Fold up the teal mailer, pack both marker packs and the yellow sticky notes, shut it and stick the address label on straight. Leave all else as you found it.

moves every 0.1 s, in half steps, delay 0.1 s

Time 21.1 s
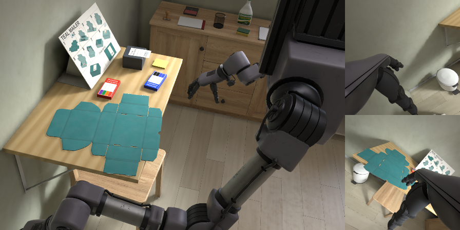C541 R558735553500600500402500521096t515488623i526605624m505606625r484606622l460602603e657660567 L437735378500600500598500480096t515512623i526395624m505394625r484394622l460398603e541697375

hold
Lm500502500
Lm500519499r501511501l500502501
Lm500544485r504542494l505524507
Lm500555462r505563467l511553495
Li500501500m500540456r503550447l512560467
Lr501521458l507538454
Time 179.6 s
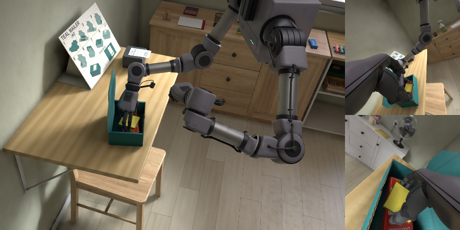C541 R482773552500600500476500403086t515496624i525596625m505596625r488542558l473539553e557718608 L531706506489594532531534411052t515487624i523420626m505420625r489460566l473462559e611698449

Rr500499505l500499505
Rr500499504
Rr500499502
hold
R500498500
R500486500
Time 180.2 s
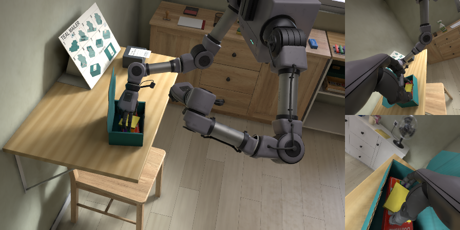C541 R482773552500600500476500403086t515496624i525597625m505597625r489540566l473538559e557718608 L531706506489594532531534411052t515487624i523420626m505420625r489460566l473462559e611698449

R500470500
R502452501
R512442502
R547450506493496506500
R583468513487490512500t500503500i500497500m500498500
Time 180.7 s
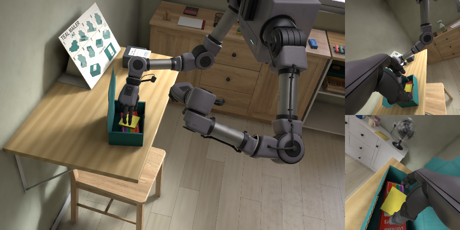C541 R483763552500600500476500403086t515496624i525597625m505597625r489540566l473538559e558719608 L531706506489594532531534411052t515487624i523420626m505420625r489460566l473462559e611698449

R604484519484488513500t500506500i499494500m500495500
R606484518484488515500t500509500i499491500m500491500
R606486518485488518500t500510500i499490500m500490500
R605490517486488516500t500511500i499490500m500489500
R605492517488490517500t500511500i499489500m500489500
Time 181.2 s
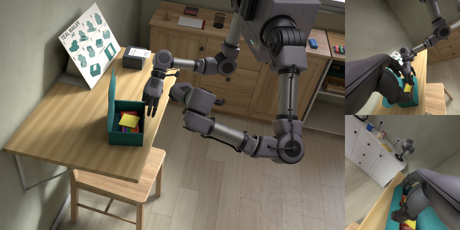C541 R508757556486598486487484402068t515505624i524587625m505589625r489540566l473538559e589727611 L531706506489594533531534411052t515487624i523420626m505420625r489460566l473462559e611698449

R598492517488492517500t500511500i499489500m500489500
R560494509491496512500t500510500i499489500m500489500
Rt500509500i500495500m500495500
Rt499502500i500496500m500495500
Rt499503500
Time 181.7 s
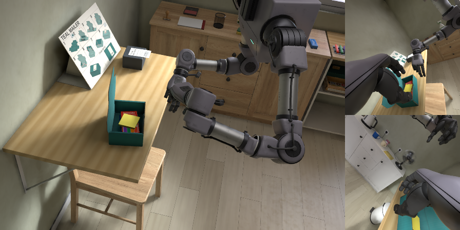C541 R527755559475594477495475403036t515521624i523572625m505572625r489540566l473538559e612725614 L531706506489594533531534411052t515487624i523420626m505420625r489460566l473462559e611698449

R502502501t500502500i500498500
Rt500501500
Rt500501500 B504502498
B514506493
B528510485
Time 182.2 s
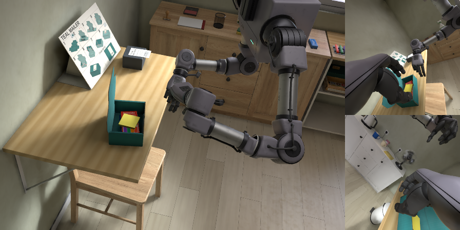C541 R527755559475594477495475403031t515523624i522569625m505570625r489540566l473538559e612725614 L531706506489594533530534411052t515487624i523420626m505420625r489460566l473462559e610698449

B541514479
B549517475
B552519473
B551518473
B545516476
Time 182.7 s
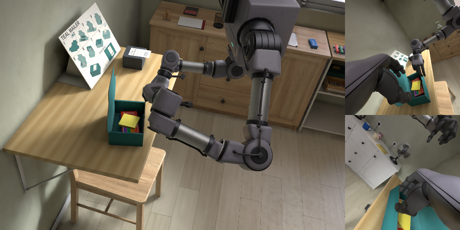C541 R505755555473594479487475404031t515524624i522569625m505570625r489540566l473538559e594725603 L504706501491594533523534409052t515487624i523420626m505420625r489460566l473462559e580698439

B535512481
B521508489
hold
hold
hold
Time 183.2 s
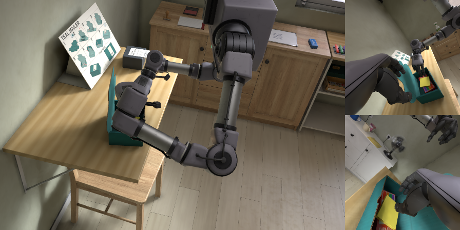C541 R489755553472594480481475405031t515524624i522569625m505570625r489540566l473538559e581725596 L485705500493594534518534408052t515487624i523420626m505420625r489460566l473462559e557698433

hold
hold
hold
R473536499 L474528495515482488500
R448568498 L448558492529464479500
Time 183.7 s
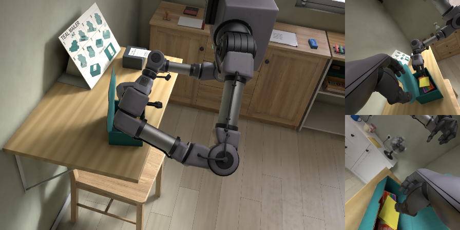C541 R490755553472594480481475405031t515524624i522569625m505570625r489540566l473538559e581725596 L486706500493594534518534408052t515487624i523420626m505420625r489460566l473462559e558698433

R460566500 L437572492534458472500
R489544500 L441570493532460471500
R500536500 L442572496533460469500
R499530502 L441572498533462469500
R499518502i500501500 L441572500533462467500
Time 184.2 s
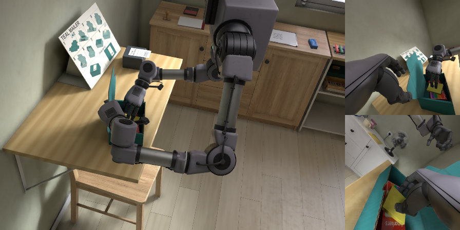C541 R482769552473594480482475405030t515524624i522569625m505570625r489540566l473538559e574727598 L471723499500581559558548434052t515487624i523420626m505420625r489460566l473462559e560710446

Rt500497501 L442574502534464466500
Rt501495501 L442574507533466463500
R501514496498498499500t501494502 L442574513533468461500
Rt501493502 L445576522532470459500
R501514498t502492502 L452574533532472459500
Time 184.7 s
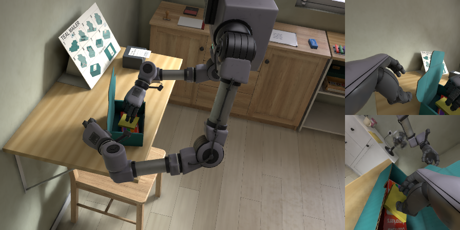C541 R482770553472594481482475405027t514528623i523570625m505570625r489540566l473538559e574726599 L455742501501558582588538472052t515487624i523420626m505420625r489460566l473462559e553719463

Rt502491502 L466564558526476465500
L486550574519482471500
Rt502490502 L510526555511490483500
Rt502489502 L527508518
Rt501488502 L531502503
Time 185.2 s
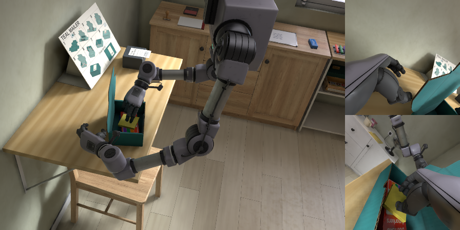C541 R482770553472594481482475405027t515528623i523570625m505570625r489540566l473538559e574727599 L449756516499538593599514495052t515487624i523420626m505420625r489460566l473462559e549724479

Rt501488502 L529502502
L526502503t500501500
Rt501487502 L528504506
L527504508
Rt501486502 L527504512t501504500
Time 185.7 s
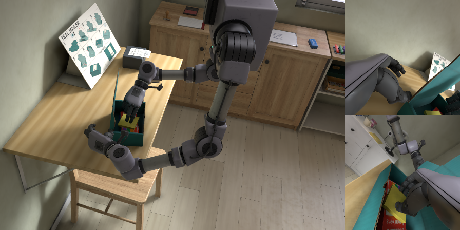C541 R482769553472594481482475405029t515526624i523570625m505570625r489540566l473538559e574727599 L456756517499538592599514495049t514484624i523420626m505420625r489460566l473462559e557725478

L525502513
Rt501486502 L524498515t501506500
Rt501485502 L525488518t501508501
L524476522t502508501
L522466527t502508501
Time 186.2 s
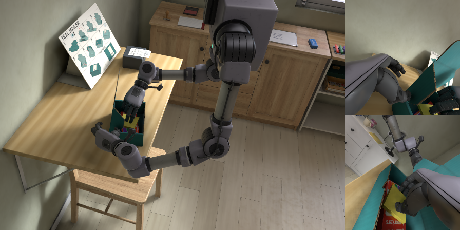C541 R482769552472594480482475405030t515526624i523570625m505570625r489540566l473538559e574727598 L462755520499539592599514495049t514484624i523420626m505420625r489460566l473462559e564726479

Rt501485502 L516462531t502501500i500502500m500502500
L508468535t501495500
Rt502484502 L501476539t501484498i500506499m500506499r500499498l500500499
L495488537t502471494i499513498m500512497r500500497l500500497
Rt502484502 L493498530t503467491i499516497m500515496r500500497
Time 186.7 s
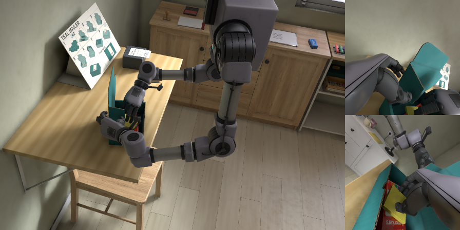C541 R482769552472594480482475405030t515525624i523570625m505570625r489540566l473538559e574727598 L466747528499539592599514495046t514484624i523423625m505422625r489460565l473462559e569726483

Rt502483502 L491500518t504465486i499519495m500516494r500500497
L491500512t503479491m500510496r500500497l500500498
L493500508t502484494i499518495m500513497r500500497l500500498
Rt501483501 L493500506t500495500i499512498m500507500r500500497l500500498
L495500507t501491497i499513497m500508499r500499497l500499498
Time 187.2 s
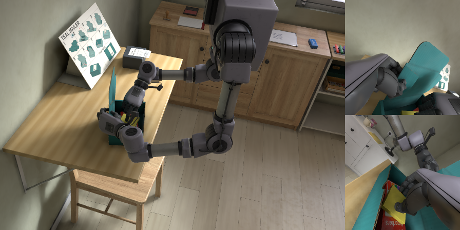C541 R482769552472594480482475405031t515524625i523570625m505570625r489540566l473538559e574727598 L463746532499538592599514495000t516455617i522438622m505440620r489460560l473462555e566727486

L497502508t502485493i499512495m500507497l500499498
L497504508t502481492i499515495m500511496r500499498l500499498
L495504507t501484494i499514496m500509497r500499498l500499498
L497504508t501485494r500499499
L499506508t501481491i499516494m500510495r500499499l500499499
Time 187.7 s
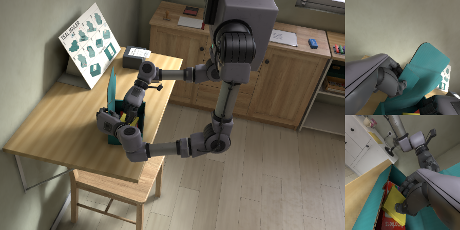C541 R482769552472594481482475405032t514523625i523570625m505570625r489540566l473538559e574727598 L461746533499538592599514495000t516457620i522441624m505443622r488458557l473461552e565727487

Rt503486501 Lt502475486i499519491m500513493
Lt503474486r500499500
Lt503472485i498521490m500516492
Rt504487501
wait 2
Rt504488501 Lt502479490i499516494m500512494
L506506507t500492497i500506498m500504498
L508506503t500501500i500499500m500499500
Rt504489501 L510506497
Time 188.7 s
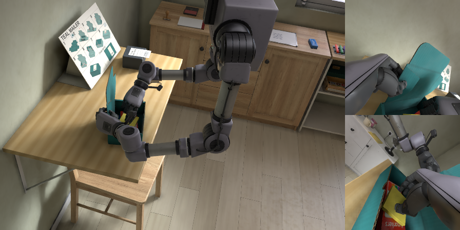C541 R482769552472594481482475405033t514523624i523570625m505570625r489540566l473538559e574727598 L461746533499538592599514496000t516457621i522441624m505444623r488457556l472460551e564727487

L511506487t500501500
Rt504488501 L511506474i500500499m500500499
L509504463t499501499i500498499m500499499
R506512500 L506502453t499509501i501493500m500494500r500501503l500501502
R511486500t505488502 L504502442t499515503i501489501m500489502r500501505l500501504
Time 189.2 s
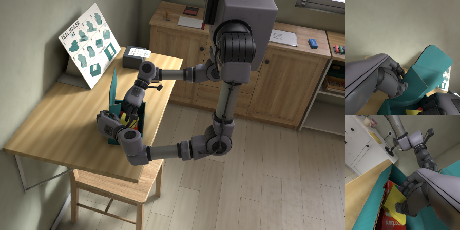C541 R482769553472594481482475405031t515524624i523570625m505570625r489540566l473538559e574727599 L463747528499538592599514495006t516460621i522438624m505440623r488457556l472460551e566726483

R518456504t505485501i500503500m500504500 L509500435499500502500i501492501m500492502r500501505l500501504
R526432527495502496500t501491500i501506500m500507500 L540498449493504506500t500508502i500498501r500501505l500501505
R534428553494504493500t497498499i501509500m500510500 L572496471487512512500m500499501r500501504l500501504
R526432574487508489500t496503499 L582496498480520520500r500501504l500501503
R506434583481512482500 L570492517473524528500t500501500l500500502
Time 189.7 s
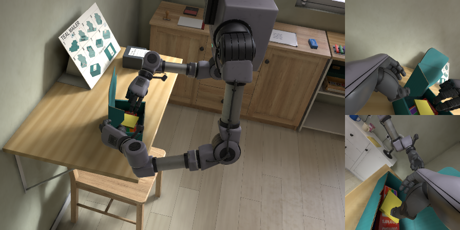C541 R487757558474594479480473406052t518509625i523576625m505576625r489540566l473538559e578727604 L472746514501543590598518490030t515475624i523429625m505431625r489459563l473462557e573723470

R483440592477516477500 L556490533469528533500l500500501
R468450593472520471500 L546494538466528534500
R454458592467524467500 L536496541466528534500
R444466590466526464500 L530496545469528533500
R436476587467528462500 L527496548469528533500
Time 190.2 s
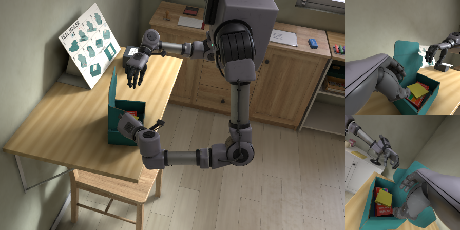C541 R483741581491591459458460419053t515513624i523580625m505580625r489540566l473538559e570722639 L487746521504569572583538459031t515476624i523430625m505430625r489459566l473462559e582721468

R433484580466530460500 L524498551469528533500
R430492568466532460500 L519500554469528533500
R431500560467532462500 L514502554469526533500
R430508553467532462500 L511504557467526533500
R432514541467532462500 L506510560467528533500
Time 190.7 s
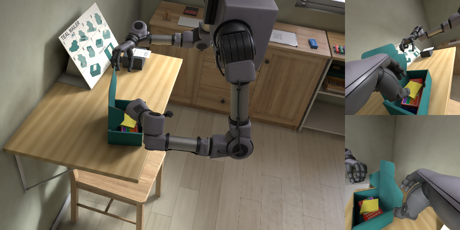C541 R466737600507573432424460449053t515513624i523580625m505580625r489540566l473538559e558717650 L493746535494587548555543428031t515476624i523430625m505430625r489459566l473462559e583724480

R432526522467534462500 L497516561467528533500
R437538505468534465500 L486524561467526531500
R449552477470530470500 L468540552472522524500
R459564449474526473500 L453556540479516518500
R477570423481518482500 L460558522488508510500
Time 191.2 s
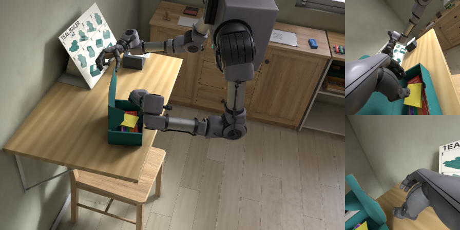C541 R450744604504547412404478484053t515513624i523580625m505580625r489540566l473538559e548720642 L489753550476594523524529407031t515476624i523430625m505430625r489459566l473462559e581726506

R493562419493510491500 L478552507
R502540448499506496500 L487550500500500500500
L488548498
R499500502500500500500 L491540501
L497532501
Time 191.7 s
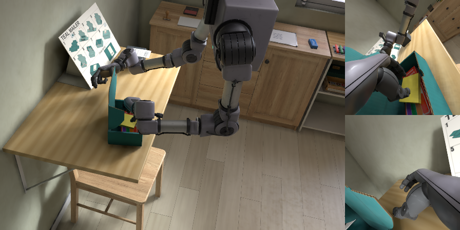C541 R447756589500538408401486495053t515513624i523580625m505580625r489540566l473538559e546724628 L482767552472594519519525405031t515476624i523430625m505430625r489459566l473462559e575727509

L502518501
Lt501503501
Lt502505502
Lt502506502
Lt503508502
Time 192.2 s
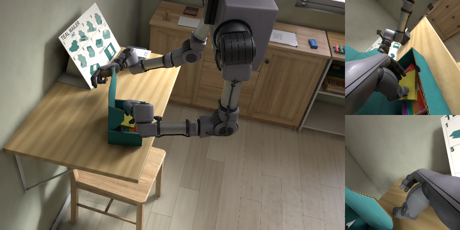C541 R446756589500538408401486494053t515513624i523580625m505580625r489540566l473538559e546724628 L482770552472594519519525405027t514472623i523430625m505430625r489459566l473462559e575727509

Lt503509502
R503502503
Lt503510503
Lt503511503
Lt504512503
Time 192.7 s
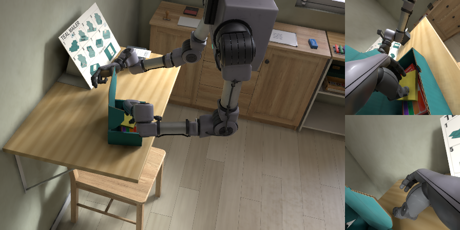C541 R447756589500538408401486494053t515513624i523580625m505580625r489540566l473538559e546724628 L482770552472594519519525405027t514472624i523430625m505430625r489459566l473462559e574727509

R502500501 Lt504513502
Lt504513502
R502500501 Lt504514502
Lt504515501
hold
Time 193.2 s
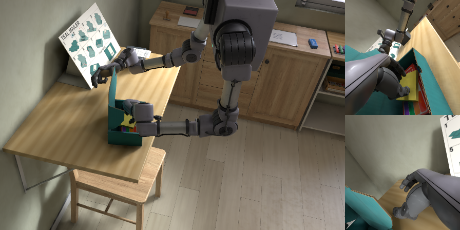C541 R447756589500538408401486494053t515513624i523580625m505580625r489540566l473538559e546724628 L481769553471594519519525405028t515473625i523430625m505430625r489459566l473462559e574727509

R511500500 Lt503515501
R529500498 Lt503515502
R539500497 Lt503515502
R535502498 Lt503516502
R529502498
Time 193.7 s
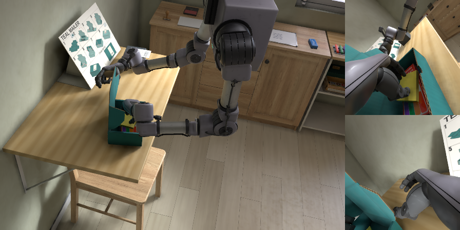C541 R452756589500538408401486494051t515514624i523580625m505580625r489540566l473538559e552725629 L481769553471594519519525405030t515475624i523430625m505430625r489459566l473462559e574727509

R527504495t500499501
R528506493 Lt503516501
R527506491500502500500t501496501
R526506486t501495500
R525504484t501494500
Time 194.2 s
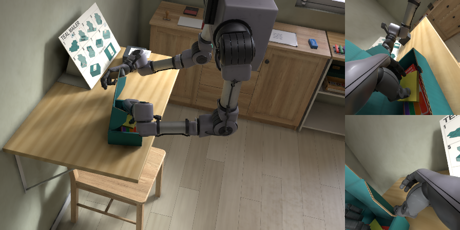C541 R458756588499538408401486495048t515517625i523580625m505580625r489540566l473538559e559725629 L481769553472594519519525405032t515477624i523430625m505430625r489459566l473462559e574727509

R526496482t501493500
R527484480t501492500
R525472477t501492500
R523464472 Lt503513502
R516462468t501499500
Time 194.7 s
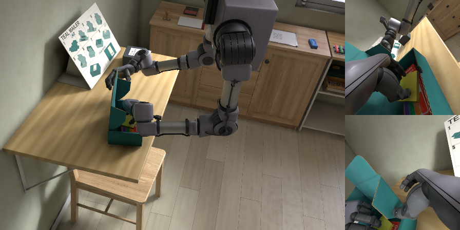C541 R465752583499539408401486495054t514512624i523580625m505580625r489540566l473538559e566726628 L481769553472594519519525405033t515478624i523430625m505430625r489459566l473462559e574727509

R505472463t501510500i500497500m500496499 Lt502512502
R497482463t502522498i499491499m500491498r500500497l500500498
R493492466t503535492i499484497m500485496 Lt502511501
R493498474t503533490i499484497m500486496r500500497l500500497
R494500483t504530487i499483496m500487496r500500497 Lt503511501
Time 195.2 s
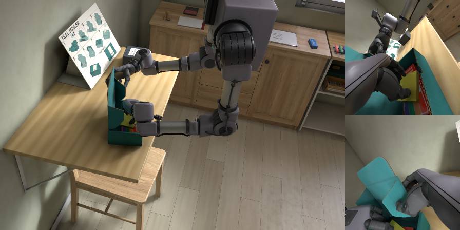C541 R465747574499538408401486495020t515534621i523570624m505568622r489540563l473538557e568727623 L481769553472594519519525405033t515478625i523430625m505430625r489459566l473462559e574727509

R495500492t502516494l500500498 L505518498
R494500493t501512496i499484495m500488497r500500497l500500498
R494500493t501514494i499484495m500488497r500501497l500500498 Lt503510501
R494502493500498500500t502517492i499484495m500489497l500501498
R496502494t503521490i499483495m500487496r500501498l500501498 Lt503509501
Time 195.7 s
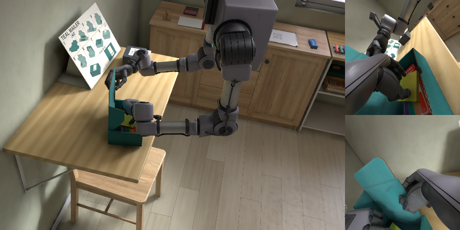C541 R462746573499538408401486495000t516544619i522560622m505558621r488541559l473538554e566727621 L481769553472594519519524405033t515478625i523430625m505430625r489459566l473462559e574727509

R496504494t502518492i499485495m500489496r500501498l500501498
R498504493t502518492i499485495m500489496l500501498 Lt504508501
R498506493t501514494i499488496m500492496r500501499 Lt504507501
Rt502523488i499483493m500487494r500501499l500501499
Rt503525486i499481492m500486493 Lt504506501
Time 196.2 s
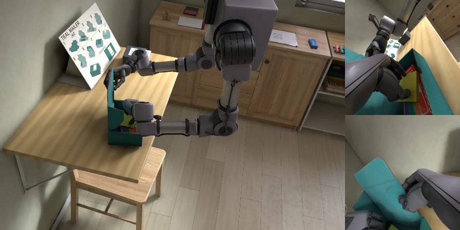C541 R461746572499538408401486495000t516543620i522559624m505557622r488542556l472539551e564727621 L481769553471594518519524405033t514478625i523430625m505430625r489459566l473462559e574727509

Rt503527485i498479491m500484492
Lt504506501
Lt504506501
Lt504505501
hold
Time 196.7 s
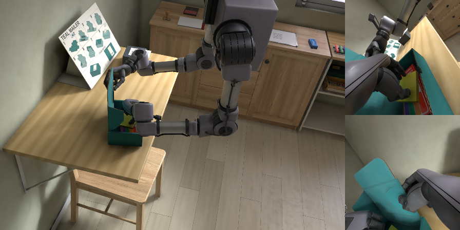C541 R461746572499538408401486495000t516543620i521558624m505556622r488543556l472540551e564727621 L481769552471594518519524405032t515477624i523430625m505430625r489459566l473462559e574727509

Rt501516493i499488496m500491496 Lt505505501
Rt500502500i500499500m500499500
R506508496t500499500i500501500m500501500
R510508502
R511506510t500500499i500500499m500500499 Lt504505501
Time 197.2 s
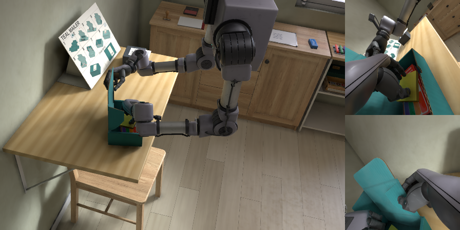C541 R461746572499538408401486495003t516541621i522560625m505558623r488543556l472540551e564727621 L481769552471594518519524405031t515476624i523430625m505430625r489459566l473462559e574727509

R511504523t500499500i500500499m500500499
R509502533t499497499i500503499m500503499
R506502541t499488502i501509501m500509501r500498504l500499504
R505502551t499485503i501511501m500511502r500499505l501498505 L510502502t504507502
R503502563t500488503i501507501m500507502r500499505l501498506 L514472503
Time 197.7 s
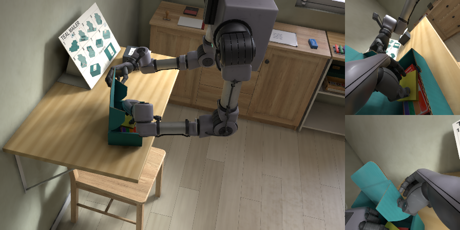C541 R463747580500538408401486495019t515533622i522567625m505565624r488541558l473539553e566726626 L481769552472594518519524405030t515475624i523430625m505430625r489459566l473462559e574727509

R488502555505496504500i500502500r500499506l500499504 L522440497t503508501i500499500m500498500
R458506521516490510500t500495501i500503500m500503500r500499505l500500503 L531420484504498499500t498500500
R444512490525482518500t500492500i501506500m500507500r500499504l500500502 L541412468505494498500t496497499m500499500
R455518471529476521500t500490500i501509500m500510500 L538414459508488496500t497495499
R467520467530472522500t500489500i501510500m500511500 L530414453510484495500t498497499
